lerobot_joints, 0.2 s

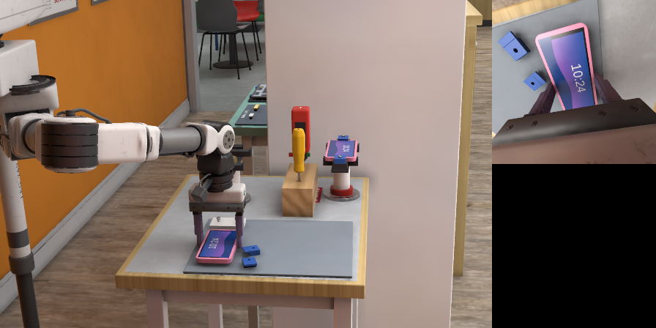R joints 63 101 -98 127 -86 78 155, 626 -2 24, 0 0 -100, -100 3 0, 72. Torso joints 630. Base. Camera 859 -1475 665, -11 95 -30, 99 11 -3
{"j1.pos": 62.6, "j2.pos": 100.6, "j3.pos": -97.6, "j4.pos": 126.9, "j5.pos": -86.3, "j6.pos": 77.7, "j7.pos": 155.0, "grip.pos": 65, "t1.pos": 630.5, "forward.pos": 0.0, "left.pos": 0.0, "turn_left.pos": 0.0}

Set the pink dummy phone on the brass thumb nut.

{"j1.pos": 62.7, "j2.pos": 100.8, "j3.pos": -97.2, "j4.pos": 126.8, "j5.pos": -85.8, "j6.pos": 77.9, "j7.pos": 154.9, "grip.pos": 56, "t1.pos": 630.5, "forward.pos": -0.2, "left.pos": 0.1, "turn_left.pos": 0.0}
